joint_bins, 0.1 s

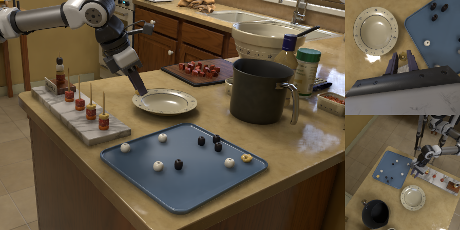R joints -63 100 69 114 88 80 -35, 753 -9 114, 44 -17 -88, -35 -94 0, 24. Torso joints 566. Camera 142 -720 466, 66 63 -41, 71 -70 7

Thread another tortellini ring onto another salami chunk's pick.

117 124 122 130 121 131 144 49 128
